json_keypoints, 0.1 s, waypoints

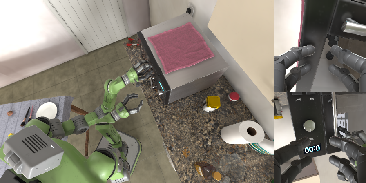R 448 -200 182, 85 -51 -10, 52 85 8, 31, tips 18 -23 147, 18 23 147, -18 23 147, -18 -23 146. L 649 -192 235, 81 -58 -10, -19 -9 -98, 25, tips 18 24 147, 18 -17 144, -18 -23 147, -18 23 147. Camera 249 -403 956, 29 28 -92, 39 -91 -15
{"right": {"points": [345.5, -138.2, 193.2, 434.7, -221.2, 179.5, 461.0, -178.3, 183.7], "thumb": [18.2, -23.3, 146.8], "index": [18.4, 23.2, 146.6], "middle": [-18.4, 22.9, 146.8], "ring": [-18.4, -23.2, 146.4]}, "left": {"points": [551.8, -121.6, 247.0, 644.4, -193.4, 212.7, 652.8, -189.6, 256.3], "thumb": [18.4, 23.9, 146.8], "index": [18.4, -16.7, 144.1], "middle": [-18.4, -23.2, 146.7], "ring": [-18.4, 22.9, 146.6]}}

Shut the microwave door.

{"right": {"points": [347.5, -140.1, 192.5, 433.3, -228.2, 177.8, 465.7, -176.0, 182.9], "thumb": [18.2, -30.8, 146.8], "index": [18.4, 30.8, 146.5], "middle": [-18.4, 30.5, 146.8], "ring": [-18.4, -31.0, 146.4]}, "left": {"points": [555.0, -124.9, 244.3, 645.0, -196.8, 195.1, 658.9, -191.7, 265.0], "thumb": [18.4, 31.1, 146.0], "index": [18.4, -41.7, 149.0], "middle": [-18.4, -31.2, 146.9], "ring": [-18.4, 31.6, 146.6]}}
